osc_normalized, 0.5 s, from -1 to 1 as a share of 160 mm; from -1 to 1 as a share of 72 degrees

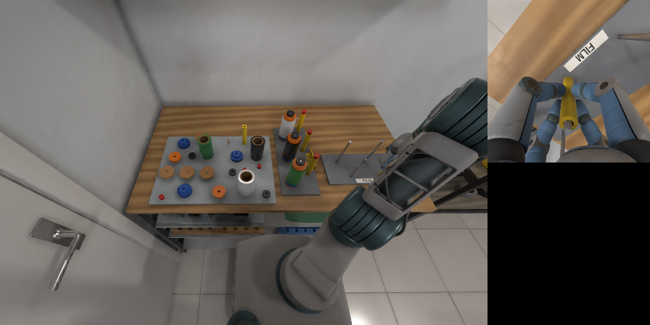R 436 -377 81, 0 0 -100, 100 8 0, 17, tips 0 -19 157, 19 0 158, 0 17 157, -17 0 158. Base. Head 2 55. Camera 12 165 686, 57 2 -82, 3 -100 0

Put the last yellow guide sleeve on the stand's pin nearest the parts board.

[0.007, 0.022, 0.415, 0.000, 0.000, 0.012, 0.46, 0.000, -0.072, 0.001, 0.070, 0.000, 0.001, 0.000, 0.074, 0.000, -0.075, 0.000, 0.001, 0.000, 0.000, 0.000, 0.000, 0.000]
